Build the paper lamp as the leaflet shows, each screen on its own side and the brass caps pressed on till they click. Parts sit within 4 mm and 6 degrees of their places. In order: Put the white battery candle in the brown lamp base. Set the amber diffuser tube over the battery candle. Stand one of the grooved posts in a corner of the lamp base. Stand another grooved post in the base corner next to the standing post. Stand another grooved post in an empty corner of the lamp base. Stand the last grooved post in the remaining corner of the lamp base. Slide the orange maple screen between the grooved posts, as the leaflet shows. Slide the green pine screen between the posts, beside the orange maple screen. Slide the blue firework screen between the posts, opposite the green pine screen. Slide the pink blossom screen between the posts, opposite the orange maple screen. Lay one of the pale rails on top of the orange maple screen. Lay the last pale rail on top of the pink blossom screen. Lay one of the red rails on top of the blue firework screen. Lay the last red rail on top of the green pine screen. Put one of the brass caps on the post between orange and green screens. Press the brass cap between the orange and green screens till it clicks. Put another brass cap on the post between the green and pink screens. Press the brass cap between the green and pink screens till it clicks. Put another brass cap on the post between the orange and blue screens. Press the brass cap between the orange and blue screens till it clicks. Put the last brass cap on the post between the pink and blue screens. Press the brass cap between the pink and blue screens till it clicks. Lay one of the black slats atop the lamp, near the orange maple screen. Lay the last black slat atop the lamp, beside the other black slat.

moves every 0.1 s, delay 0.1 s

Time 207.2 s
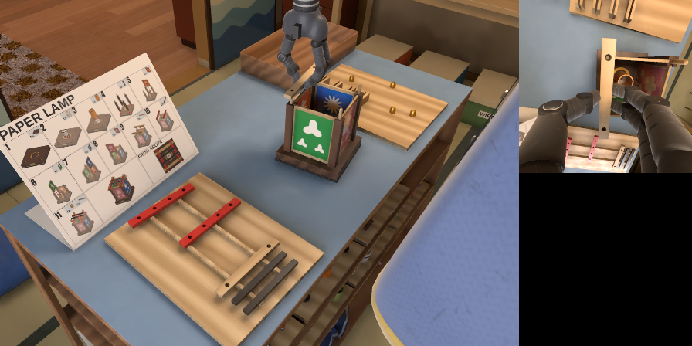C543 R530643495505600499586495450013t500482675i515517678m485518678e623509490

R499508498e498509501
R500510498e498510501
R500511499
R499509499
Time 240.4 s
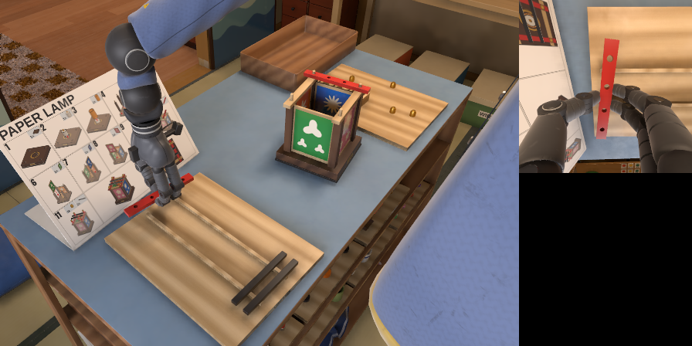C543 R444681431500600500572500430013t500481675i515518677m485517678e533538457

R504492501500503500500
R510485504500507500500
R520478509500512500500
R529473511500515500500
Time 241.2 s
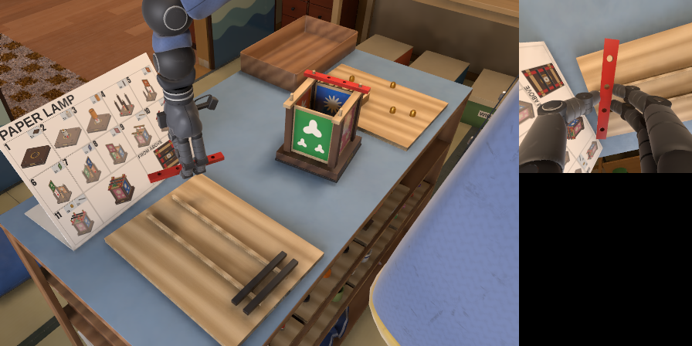C543 R462665439499600500548500412013t500482675i515518677m485517678e551530471

R541473518499515499500
R543474518499515499500e545486521
R543475518499515499500e546484519
R543474519499515499500
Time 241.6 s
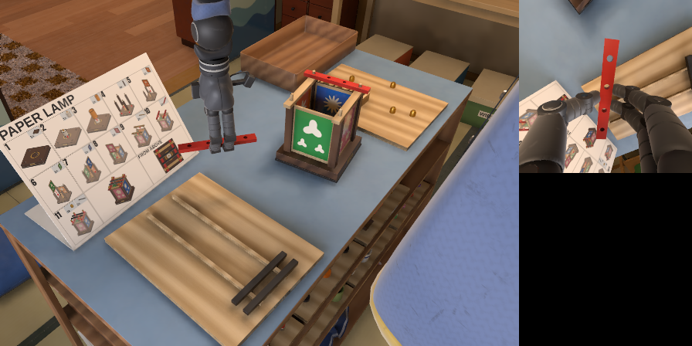C543 R480654448499600499527500404013t500482675i515518677m485517678e571524481

R543475519499515499500
R544477519499515499500
R544478519499515499500e549491510
R544479519498516499500e550488508
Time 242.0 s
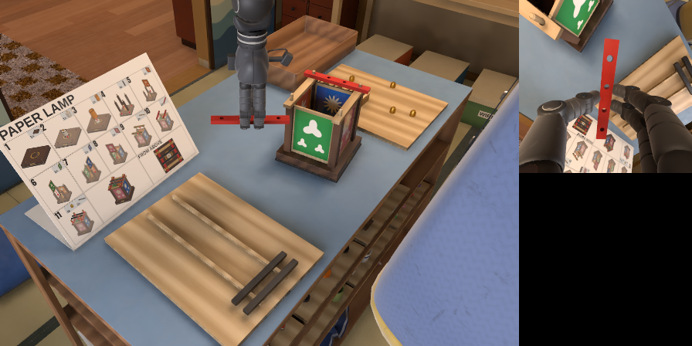C543 R499644456498600498505498400013t500482675i515518677m485517678e593518487

R544480519498516499500
R545481520499516499500
R546485519499517499500
R545489519499518499500
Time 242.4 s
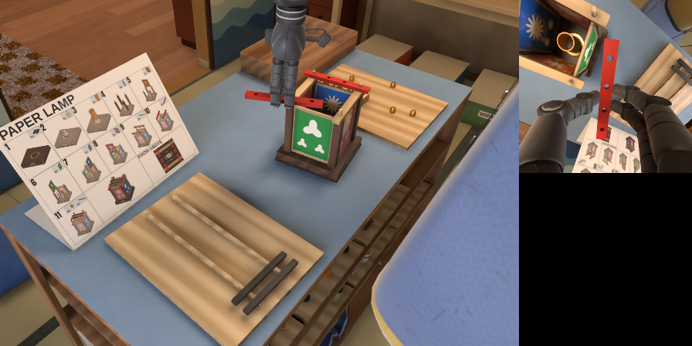C543 R518636465498600497481497402013t500482675i515518677m485517678e615514490

R540496517499517498500e543501499
R532503514499515498500e535503499
R520510509499512499500e522506499
R510512504500508499500e511509500
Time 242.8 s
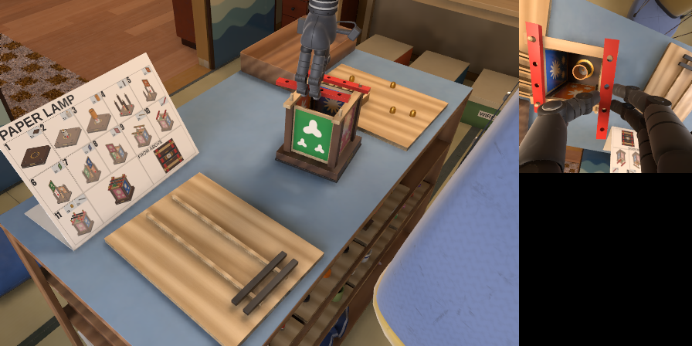C543 R534636472498600496458495409013t500482675i515518677m485517678e635514490

R504509500e506508501
Re502505500
R500498499500500500500
hold
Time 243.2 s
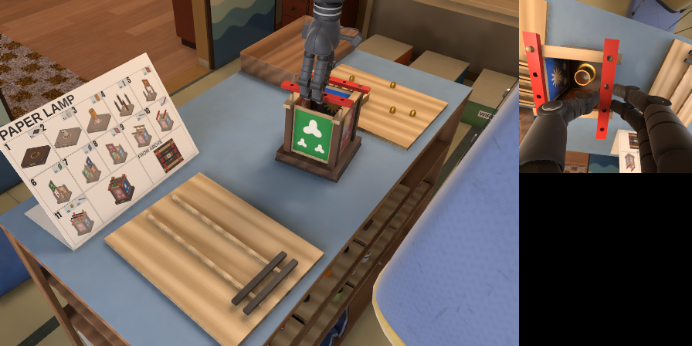C543 R536640473499600496454495411013t500482675i515518677m485517678e637517490

R500497499
hold
hold
hold
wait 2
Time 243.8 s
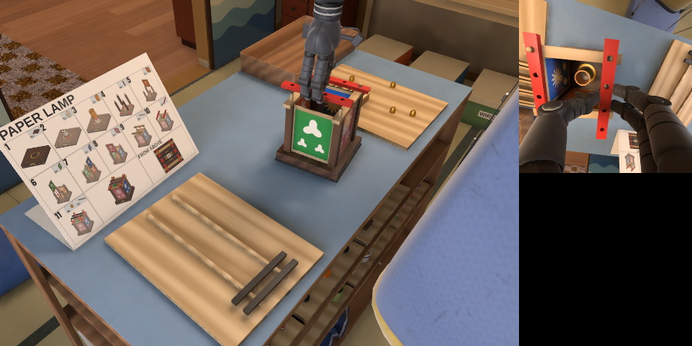C543 R536639473498600495454495411013t500482675i515518677m485517678e637516490

R499499497
hold
hold
hold
R500503498
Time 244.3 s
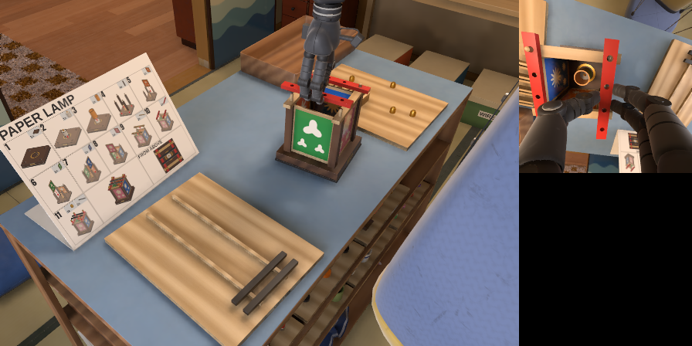C543 R536640473498600495454495411013t500482675i515518677m485517678e637517490

R501507498500500501500
R501508498
R500507498
R499507498
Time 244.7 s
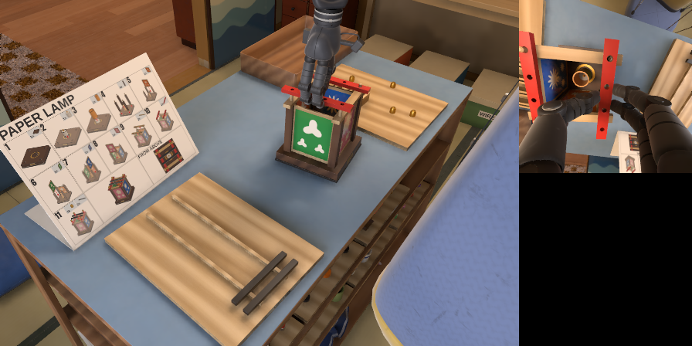C543 R536643472498600495454495411013t500482675i515518677m485517678e638518490

R499508498
R500509498t500527487i500477490m500476489
R500509498
R500505499
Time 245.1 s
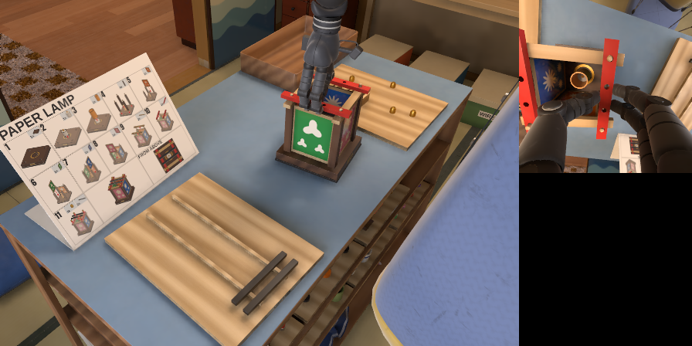C543 R536647472498600495454495411013t500481675i515518677m485517678e637521490

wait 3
Rt500514495i500488496m500488496
Rt500501500i500499500m500499500
Rt500499500i500501500m500501500
Rt500498500i500503500m500503500
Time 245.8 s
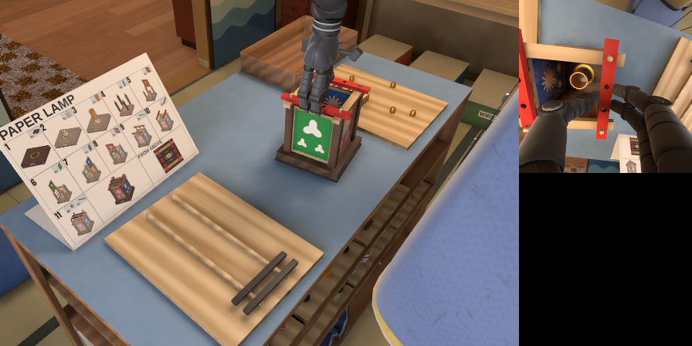C543 R536648472497600495454495411017t500480676i515519678m485518678e637522490

Rt500497500i500503500m500503500
hold
hold
Rt500498500i500502500m500503500
Rm500503500
